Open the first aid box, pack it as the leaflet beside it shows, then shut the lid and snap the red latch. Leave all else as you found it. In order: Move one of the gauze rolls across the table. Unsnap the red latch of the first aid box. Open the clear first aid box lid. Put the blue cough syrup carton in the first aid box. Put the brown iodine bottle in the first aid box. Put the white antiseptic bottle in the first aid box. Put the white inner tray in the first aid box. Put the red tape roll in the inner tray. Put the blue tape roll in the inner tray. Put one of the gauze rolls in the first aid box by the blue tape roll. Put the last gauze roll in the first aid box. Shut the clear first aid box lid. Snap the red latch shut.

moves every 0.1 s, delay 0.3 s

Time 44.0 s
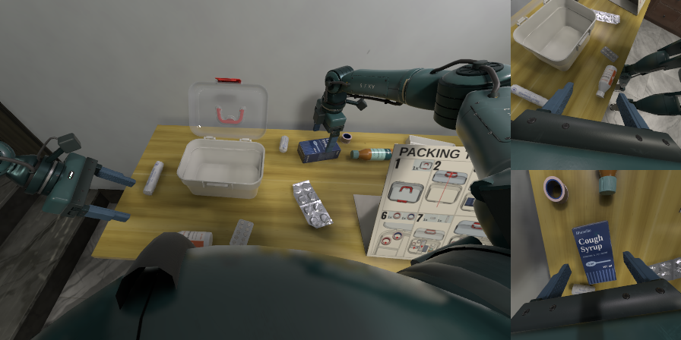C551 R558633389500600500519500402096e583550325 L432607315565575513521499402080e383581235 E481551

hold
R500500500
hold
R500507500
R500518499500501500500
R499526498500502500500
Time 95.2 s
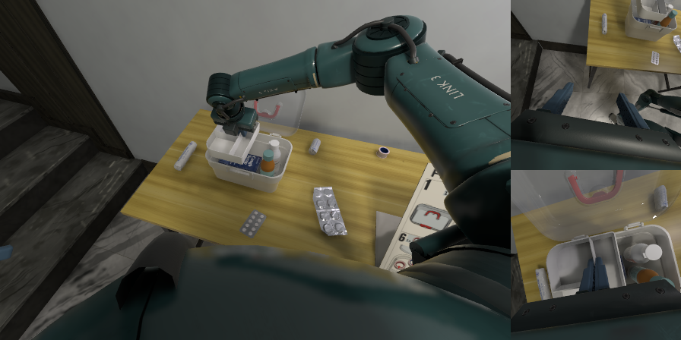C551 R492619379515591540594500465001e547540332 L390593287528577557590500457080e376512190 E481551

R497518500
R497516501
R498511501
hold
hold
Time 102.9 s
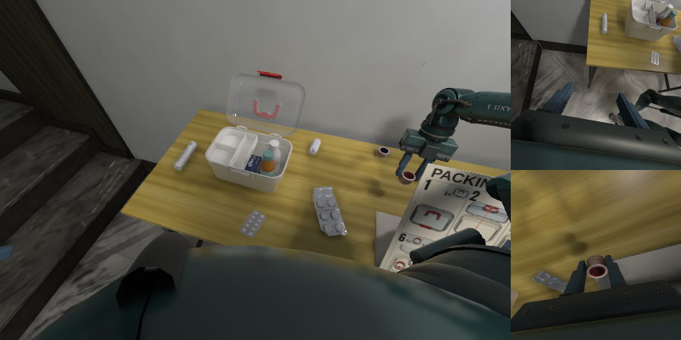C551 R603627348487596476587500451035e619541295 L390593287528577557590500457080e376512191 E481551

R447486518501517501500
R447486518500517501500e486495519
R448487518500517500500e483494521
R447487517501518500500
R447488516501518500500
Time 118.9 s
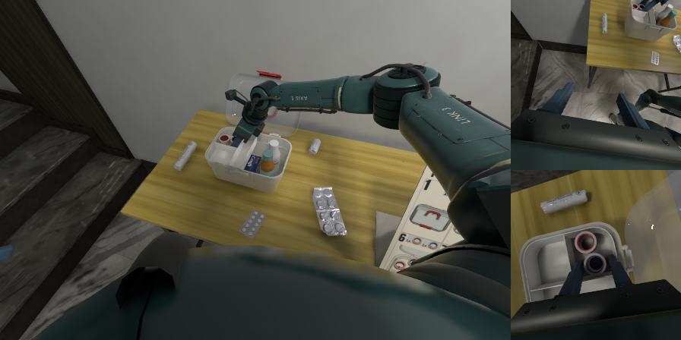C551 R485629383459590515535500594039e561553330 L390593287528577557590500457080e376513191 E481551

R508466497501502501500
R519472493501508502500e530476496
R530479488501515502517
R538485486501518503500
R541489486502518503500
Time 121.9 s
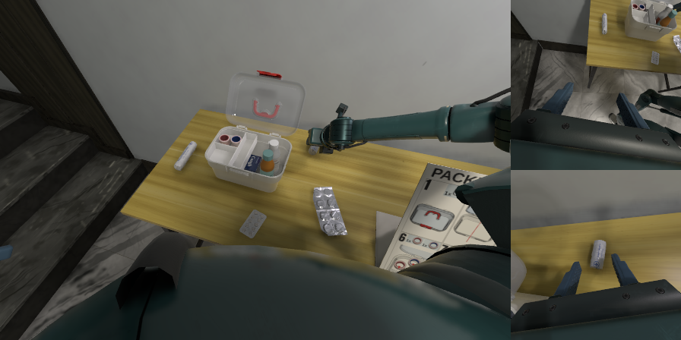C551 R555638390500578562599509489056e601553314 L390593287528577558590500457080e376512191 E481551

R500516511
R500512509
R500508505
hold
R500501501500500500463
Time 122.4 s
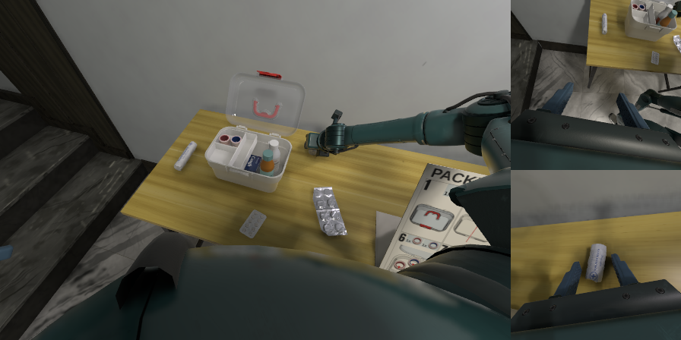C551 R556647395500578562599509489056e594558317 L390593287528577557590500457080e376512191 E481551

hold
hold
hold
hold
hold
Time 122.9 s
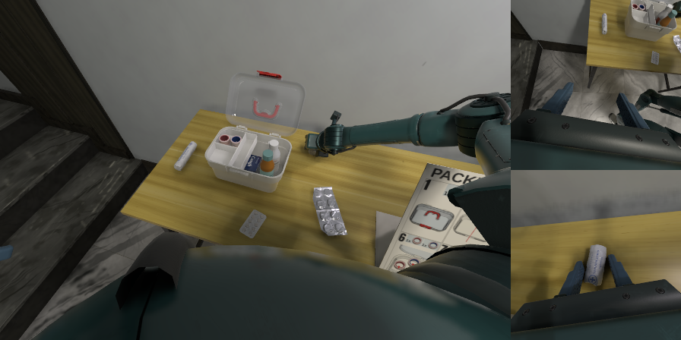C551 R556648396500579562599509489037e593558317 L390593287528577557590500457080e376512191 E481551

hold
hold
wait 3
R500483499
R500467497500499500500
R498458488500496500500
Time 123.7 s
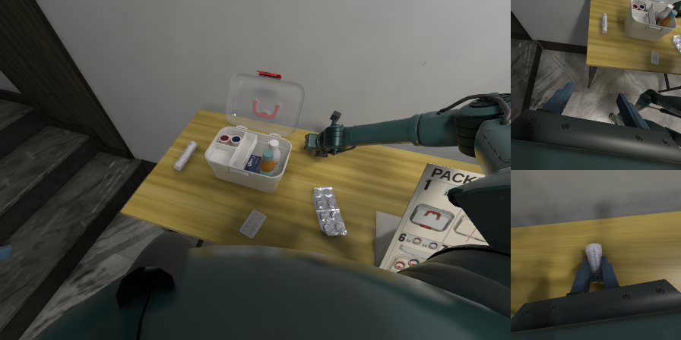C551 R556648396500579562599509489020e593558317 L390593287528577557590500457080e376512191 E481551

R495459477500491500500e527474485
R491460467500487500500
R488461462500485500500
R483462461500485500500
R478462463500484500500
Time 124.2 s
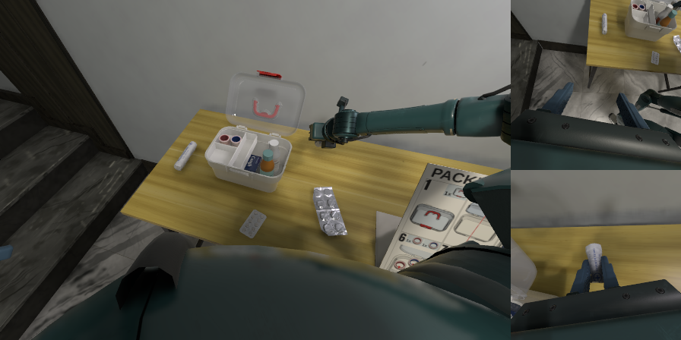C551 R554628387493578562600509501020e605547311 L390593287528577557590500457080e376512190 E481551

R469464469499483500500
R461467475499482500500
R453475486500481500500
R448482496500480500500e480493523
R445490503500479500500e472492530
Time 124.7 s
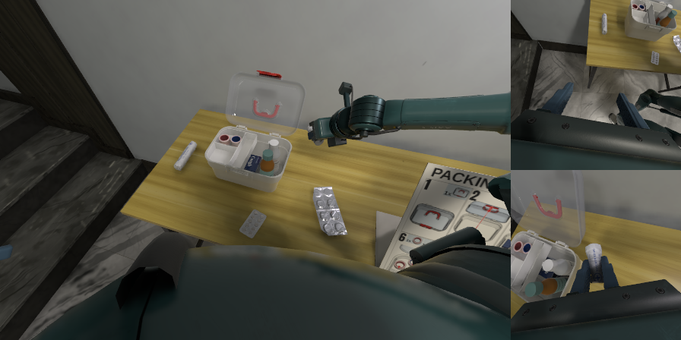C551 R540609370475578557595509530020e614541302 L390593287528577558590500456080e376512191 E481551

R444496506500480500500
R445501504500480500500
R446503502500480500500
R448508500500480500500
R449511498500480500500e462502522
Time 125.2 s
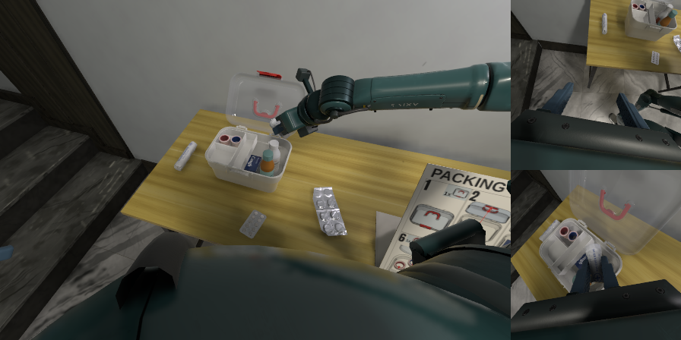C551 R512605370457578544578509562020e600538316 L390593287528577557590500457080e376512191 E481551

R451515496500480500500e460504520
R452518494500480500500
R454522493500480500500
R458521493500481500500
R474515495500488500500
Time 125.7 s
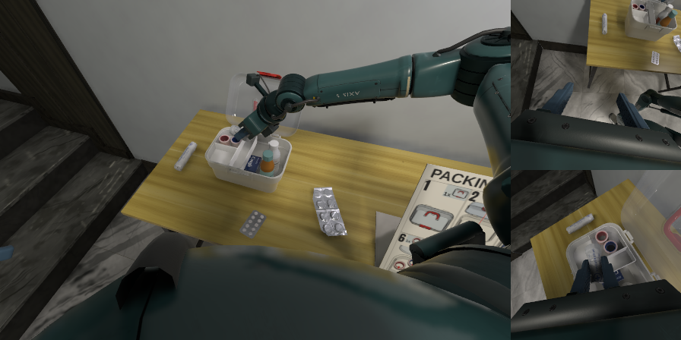C551 R485611369444579525551509585020e580541327 L390593287528577557590500457080e376512191 E481551

R490505498
hold
hold
R502508500
R503515500
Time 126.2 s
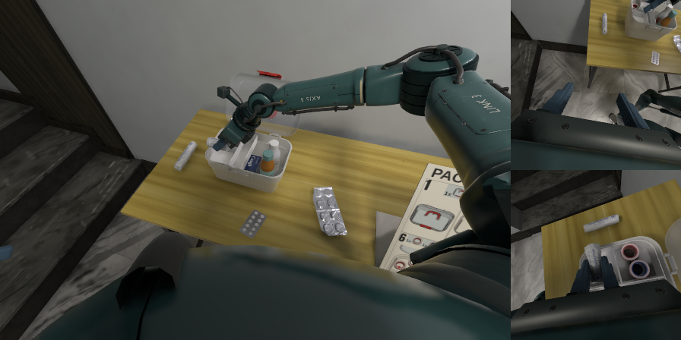C551 R473617367440578515535509593020e569546330 L389593287528577557590500457080e376512191 E481551

R503517500
R501513501
R500512500
R500512500
R500514500
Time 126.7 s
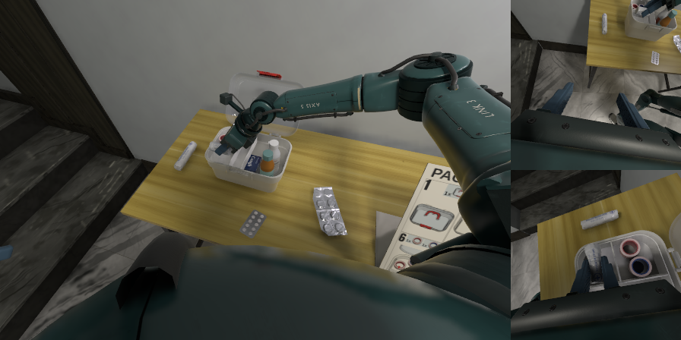C551 R475623368440578515535509593020e569550329 L390593287528577557590500457080e376512191 E481551

R500514499
R500509500
hold
R500501500
hold
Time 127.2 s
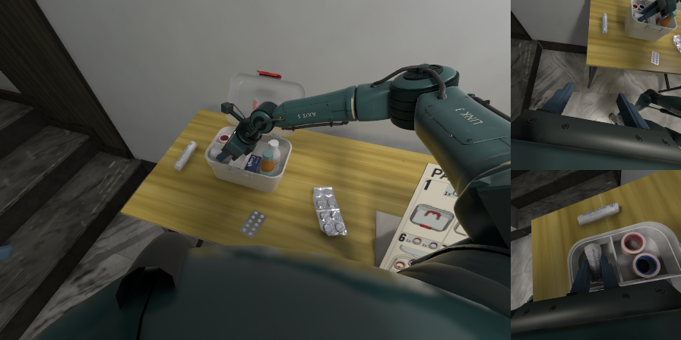C551 R475629368440578515535509593020e568554329 L390593287528577557590500457080e376512191 E481551

hold
hold
R500500500500499500514 L509508516500500500474e491512513
L518517531e482535522
R501495501 L520520535e481558518
R502487500e502497501 L515515529501498500500e489579505
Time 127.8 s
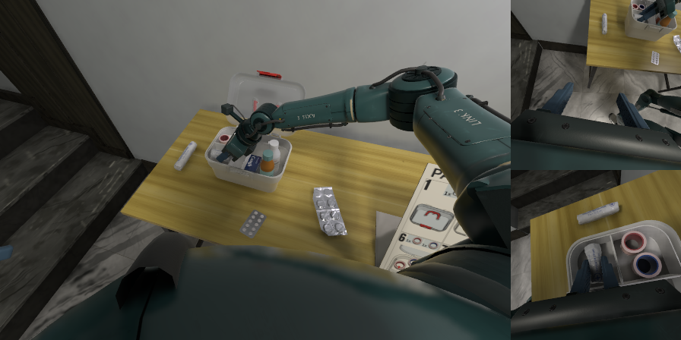C551 R474629368440578515535509593020e567554329 L391594289528577558590500456078e375514193 E481551

R503481499e506486501 L511512524e498588502
R503480498500501500500e506482502 L511512526501498500500
R505475500500502500500e509482501 L515518533501498500500
R509470501500503499500 L520521541
R518472503500509499500 L524522544501499500500
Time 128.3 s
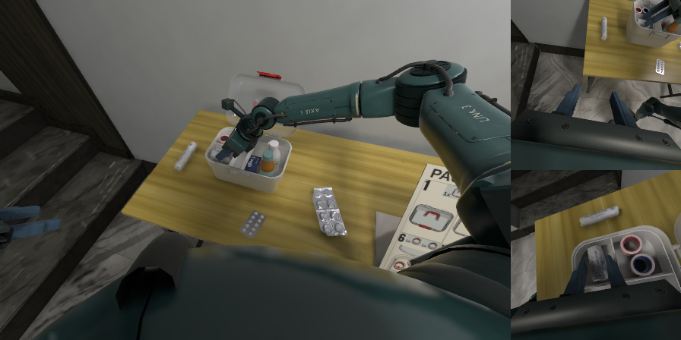C551 R475623367440578515535509593034e570549330 L399602305528576558591499458054e371553199 E481551

R527479504500515499540 L525523545501499500500
R531483505500518499540 L524523545501498500500
R532485505500518499540 L524523544
R532486505499518499534 L523524544501498500500
R532487505499519498500 L523524544
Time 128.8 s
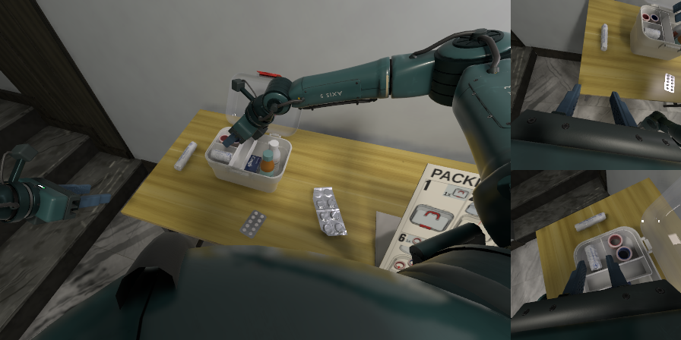C551 R486610369445579526552508585046e580539327 L411614327526576560592499460054e380581221 E481551

R531486505500519498500e518492491 L523524544501498500500
R531486505500519498500e519491490 L523524544
R533486505500518499500e519493489 L523524544501498500500
R533488504499518499500e518495489 L522524544
R533487504499519498500 L522524544501498500500
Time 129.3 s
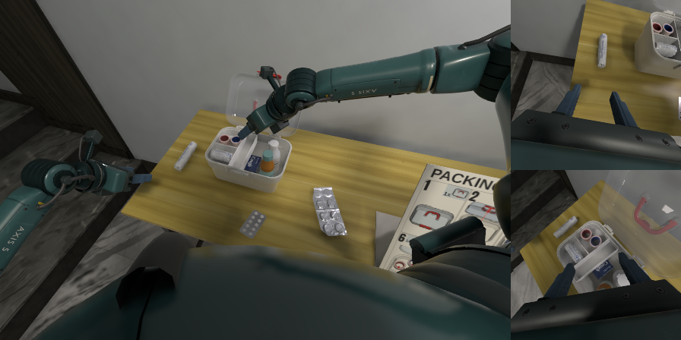C551 R503603371459581542578506563080e591535322 L423626350525575561593499463054e395591243 E481551

R533487504500519498500 L521523540
R532487504500518498500 L513515525
R533487503500518498500 L503506509
R533487503500518498500
R533487503500518499500
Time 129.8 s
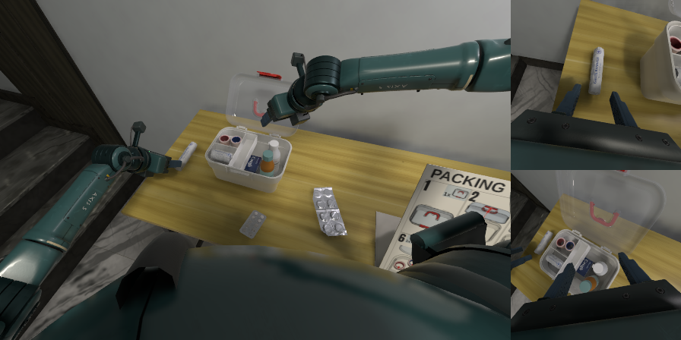C551 R520597373477582552594504534080e599533316 L435637371524575562593499465054e411591262 E481551

R533487503500519499500e508493492
R533487502500519498500
R533487502499518498500
R531488502499517498500
R520492502500511499500
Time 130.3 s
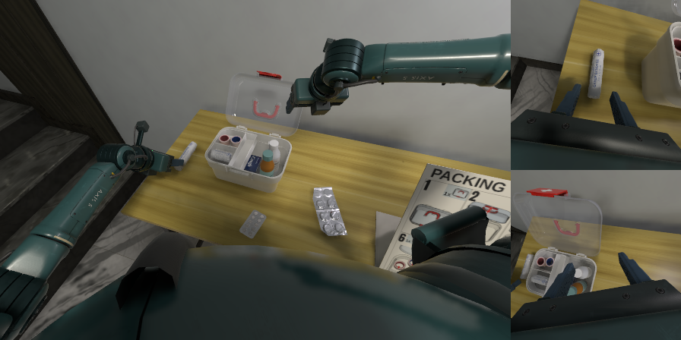C551 R537589374498583556600502501080e605531312 L434637371524574562594500465054e410591262 E481551

R507497501
R501500500
hold
L501502501500499500500
L502510504500497500500
L505519508500495500500
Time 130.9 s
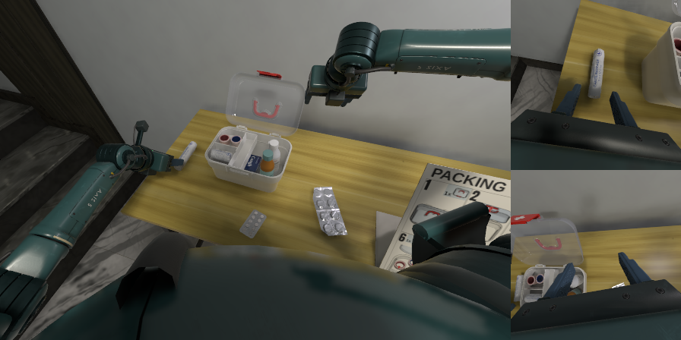C551 R546586374508583555599500485080e607530309 L434637371524574562594500465054e410591262 E481551

L505521510500495500500
L505517510
L503514510
L503511509501499501500
L501507506
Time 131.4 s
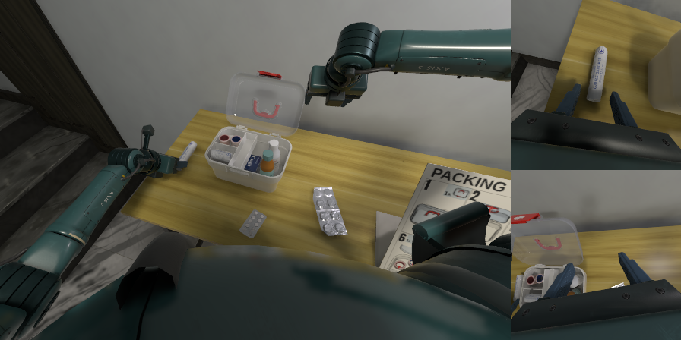C551 R546586374508583555599500485080e607530309 L436644374520575564596499471054e416592266 E481551

hold
hold
L500499500500500499466
hold
L500500500
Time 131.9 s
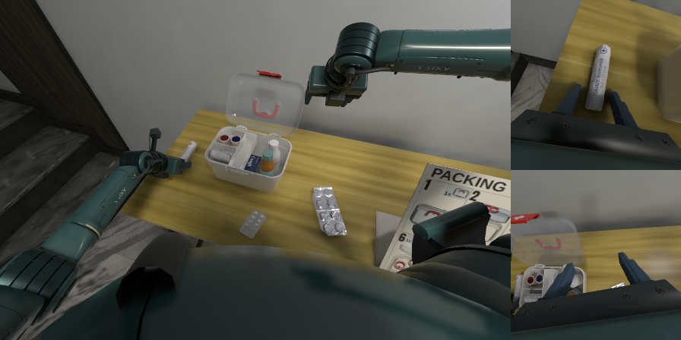C551 R546586374508583555599500485080e607530310 L436648377519574564596500472054e420590269 E481551

hold
hold
hold
hold
hold
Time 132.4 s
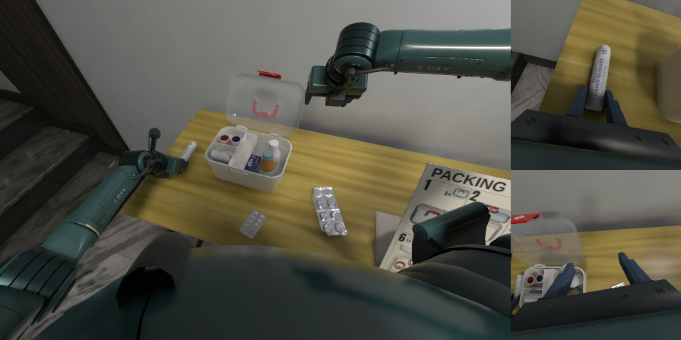C551 R546586374508583555599500485080e607530310 L436648377519574564596500472023e420590269 E481551

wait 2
L501484500
L502468499
L508458498499500501500
L517457496498501501500
L527456495497501501500
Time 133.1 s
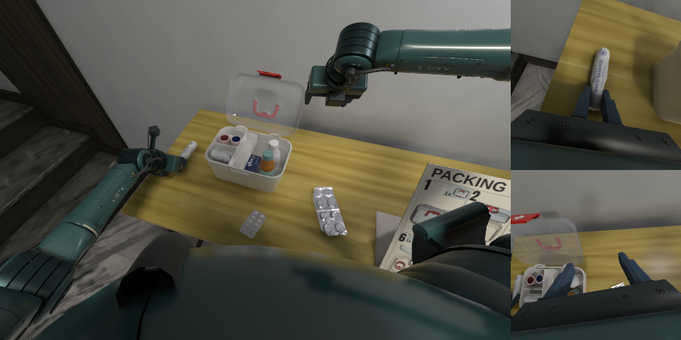C551 R546586374508583555599500485080e607530309 L437642377519574564596500472021e417590268 E481551

L532458493496501501500
L537460491496501501500
L540463491495501502500
L544470490493502502500
L547476489492502502500e525490518
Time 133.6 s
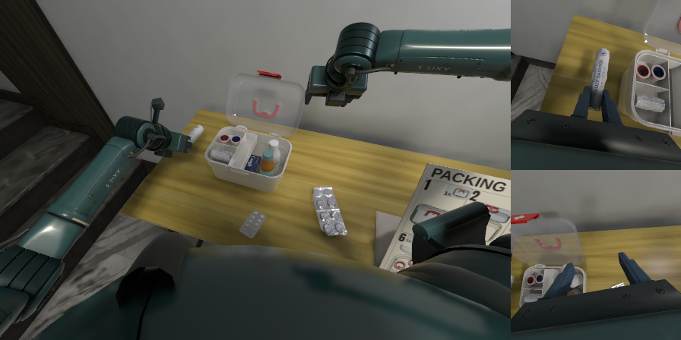C551 R546586374508583555599500485080e607530310 L451619374519578560595500470021e416587270 E481551

L551485487492502503500
L553493487491503503500e529487519
L554502487491503503500e527484519
L550506488492502503500e527484516
L532505492495501502500e518489509
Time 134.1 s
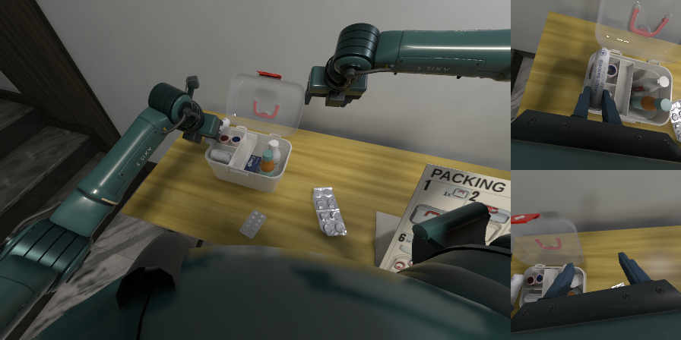C551 R546586374508583555599500485080e607530310 L476609368517586548594500467021e428582279 E481551

hold
hold
hold
hold
R500500500
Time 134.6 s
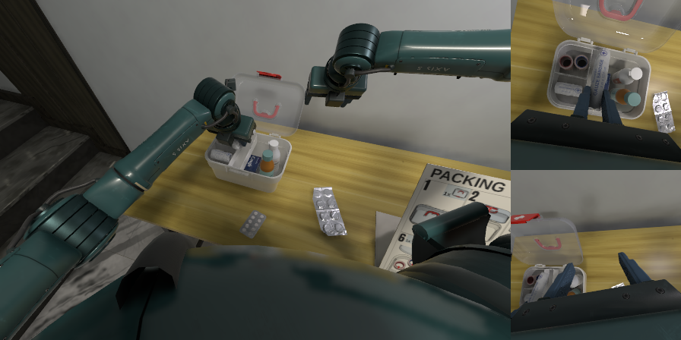C551 R546586374508583555599500485080e607530310 L490611364515590541594501465021e436577284 E481551

L500500500
hold
hold
hold
hold
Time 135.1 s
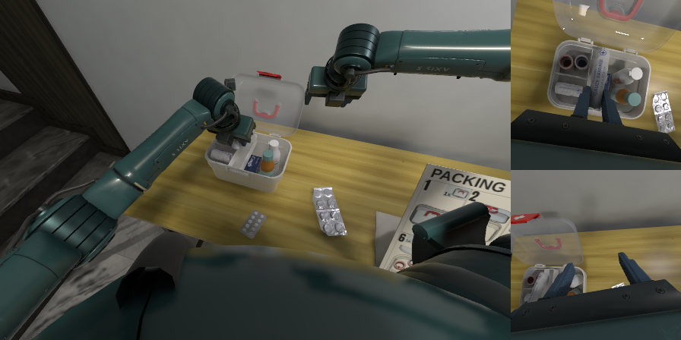C551 R546586374508583555599500485080e607530310 L490611364515590541594500465021e436577284 E481551

hold
hold
hold
hold
hold
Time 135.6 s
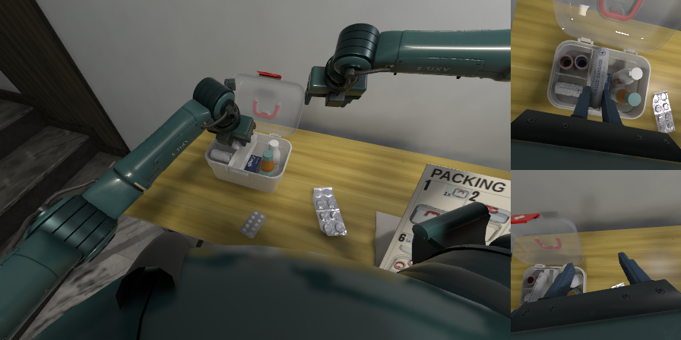C551 R546586374508583555599500485080e607530310 L490611364515590541594500465021e436577284 E481551

L500511500500499500500e498501500
L501522500500497500500e497501499
L500526500
L499521500
L499518500
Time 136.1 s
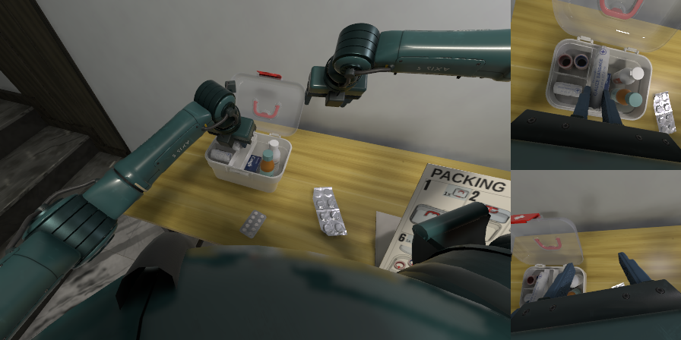C551 R546586374508583555599500485080e607530310 L490615364514590541594500467021e435577284 E481551

L500514500
L501508500
hold
hold
hold
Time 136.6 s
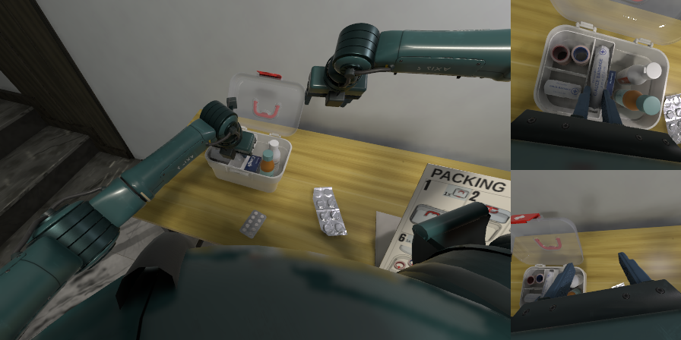C551 R546586374508583555599500485080e607530310 L490623364514590542595500468021e436579282 E481551

L500500500500500500516
hold
hold
hold
L500497500
L499484499
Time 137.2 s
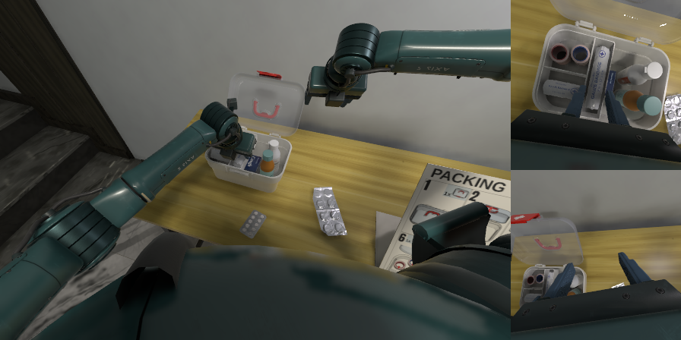C551 R546586374508583555599500485080e607530310 L490624364514590542595500467037e436579282 E481551

L498470498
L495464497
R498499502500501500510 L488467496501500499500
R485497512500502500500 L471478496502500499500
R471495523500504500500 L453490496504499499540
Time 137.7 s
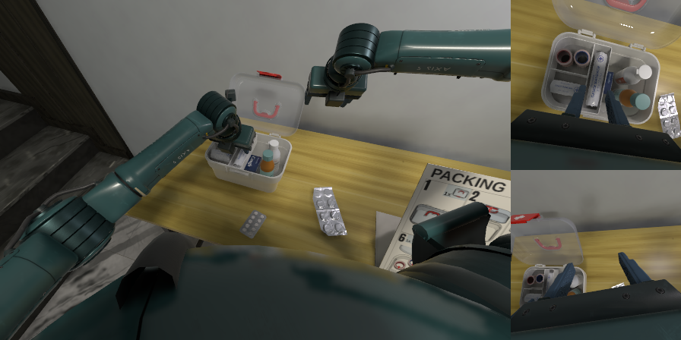C551 R546586374508583555599500485080e607530310 L489613363514590542595500468037e433576284 E481551

R464495530500505500500 L444496496505499498540
R464495530500505500500 L443497495505499498540
R465494529500505500500e455493524 L444496495505499498535e461507474
R464493529501506500500 L445497495505500498500e464506473
R464493529501506500500 L443497496505500498500
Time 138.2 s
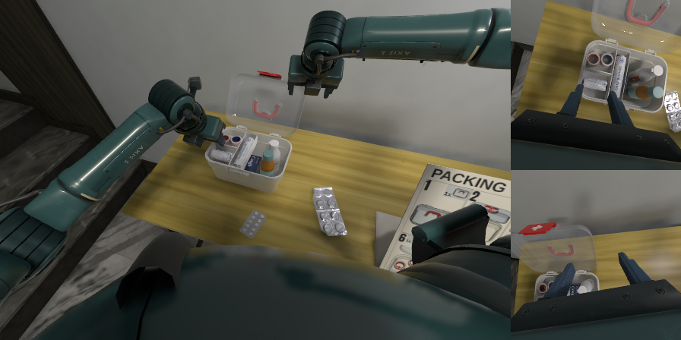C551 R533584386512583554598500478083e592528321 L466606361516586549595500469055e414578276 E481551

R464494529500506500500 L443497496505499498500
R467495531500506500500 L444496496505499498500
R470497530501506500500 L448497495505499499500
R481498520501504500500 L467498497
L488499499
